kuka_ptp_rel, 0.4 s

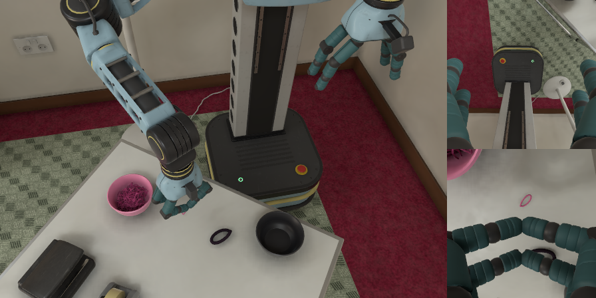R joints 60 61 -74 90 -104 80 93, 485 -348 62, 0 0 -100, -43 90 0, 0, tips 19 -6 110, 19 7 111, -19 6 111, -19 -6 111. L joints 110 9 -88 80 -72 98 -17, 444 -29 339, 0 0 -100, 0 -100 0, 112, tips 19 66 131, 19 -66 131, -19 -66 131, -19 66 131. Torso joints 625. Camera 881 -346 767, -59 12 -80, 19 98 1

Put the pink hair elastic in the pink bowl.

R: PTP_REL {A1 -0.84, A2 -0.85, A3 -0.39, A4 -0.96, A5 -0.56, A6 -1.15, A7 1.26}
R: GRIP(4.2)
R: SET_thumb({thumb_x 0.0, thumb_y -9.5, thumb_z 0.8})
R: SET_index({index_x 0.0, index_y 9.1, index_z 0.4})
R: SET_middle({middle_x 0.0, middle_y 9.6, middle_z 1.3})
R: SET_ring({ring_x 0.0, ring_y -9.5, ring_z 1.2})
